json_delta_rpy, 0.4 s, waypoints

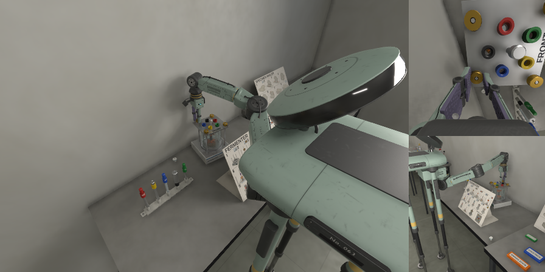R 801 -166 232, 0 0 -100, -97 25 0, 24. Base. Camera 19 437 862, 61 -50 -61, -66 -75 -4

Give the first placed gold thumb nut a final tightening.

{"arm": {"position": {"x": 0.2, "y": -1.0, "z": 0.0}, "rotation": {"roll": 0.0, "pitch": 0.0, "yaw": -20.7}, "grip": 0.09}}
